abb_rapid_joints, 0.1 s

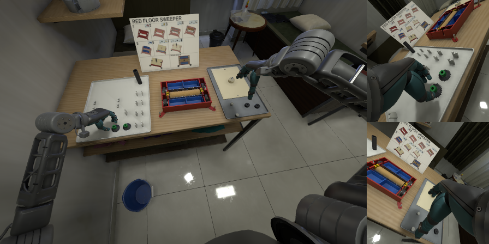R joints 107 92 -89 128 -109 82 -128, 449 -410 1077, -1 0 -100, 96 -29 -1, 96, tips 15 -12 123, 21 106 124, 4 106 125, -13 107 122. L joints 46 34 -36 86 62 -72 -17, 632 186 896, 1 0 -100, -70 72 -1, 34, tips 15 -22 125, 24 -71 125, 6 -71 125, -10 -40 66. Torso joints 299. Base. Head -25 61. Camera 219 -27 1445, 43 -20 -88, -42 -91 0
T_ROB_R: MoveAbsJ [107.0,92.0,-89.0,127.8,-108.6,82.4,-127.7], vmax, fine, tool0;
T_ROB_R: g_MoveTo 96.0;
T_ROB_R: Set_thumb [14.9,-12.0,123.1];
T_ROB_R: Set_index [21.1,105.6,124.2];
T_ROB_R: Set_middle [3.9,106.3,125.3];
T_ROB_R: Set_ring [-12.5,106.7,121.6];
T_ROB_L: MoveAbsJ [46.3,34.0,-36.5,86.5,61.8,-72.3,-17.1], vmax, fine, tool0;
T_ROB_L: g_MoveTo 33.9;
T_ROB_L: Set_thumb [15.1,-22.2,124.5];
T_ROB_L: Set_index [24.1,-71.2,125.3];
T_ROB_L: Set_middle [6.1,-71.0,125.5];
T_ROB_L: Set_ring [-9.9,-40.2,65.8];
Set_torso [299.4];
Set_base [0.0,0.0,0.0];
Set_head [-24.9,61.4];

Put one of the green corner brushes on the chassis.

T_ROB_L: MoveAbsJ [46.0,34.0,-36.5,86.3,61.9,-72.1,-17.2], vmax, fine, tool0;
T_ROB_L: g_MoveTo 34.1;
T_ROB_L: Set_thumb [15.2,-22.0,124.6];
T_ROB_L: Set_index [24.1,-71.3,125.3];
T_ROB_L: Set_middle [6.0,-71.1,125.4];
T_ROB_L: Set_ring [-9.9,-40.3,65.8];
Set_base [0.0,0.1,0.0];
Set_head [-24.7,61.4];
